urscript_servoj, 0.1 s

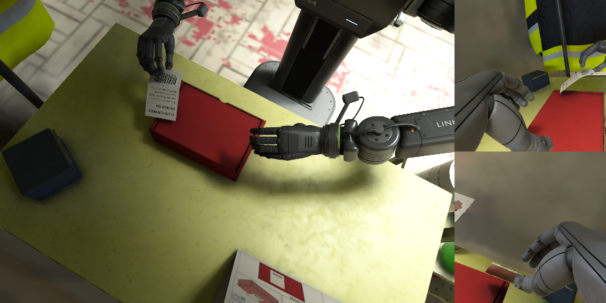R joints 57 91 -77 133 -37 -25 139, 492 -259 150, 63 47 -62, 72 -4 70, 19, tips 12 22 105, 17 54 105, 3 54 105, -11 54 102, -23 57 92. L joints 119 42 -128 108 9 11 125, 510 13 177, -11 -62 -78, -71 60 -37, 53, tips 13 -6 104, 18 -72 105, 3 -71 106, -10 -73 102, -23 -74 92. Torso joints 577. Base. Camera 786 29 730, -33 -11 -94, -51 86 8
servoj([0.9899, 1.5967, -1.3395, 2.3147, -0.6527, -0.4292, 2.4248]) # right
rq_move(194) # right
set_thumb([0.012, 0.022, 0.105]) # right
set_index([0.017, 0.054, 0.105]) # right
set_middle([0.003, 0.054, 0.105]) # right
set_ring([-0.011, 0.054, 0.102]) # right
set_little([-0.023, 0.057, 0.092]) # right
servoj([2.0687, 0.7295, -2.2295, 1.8900, 0.1563, 0.1905, 2.1831]) # left
rq_move(88) # left
set_thumb([0.013, -0.006, 0.104]) # left
set_index([0.018, -0.072, 0.105]) # left
set_middle([0.003, -0.071, 0.106]) # left
set_ring([-0.010, -0.073, 0.102]) # left
set_little([-0.023, -0.074, 0.092]) # left
set_torso([0.577])
set_base([0.000, 0.000, 0.0000])

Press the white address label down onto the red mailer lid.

rq_move(196) # right
set_thumb([0.013, 0.022, 0.105]) # right
rq_move(87) # left
set_middle([0.003, -0.072, 0.106]) # left
set_ring([-0.010, -0.072, 0.102]) # left
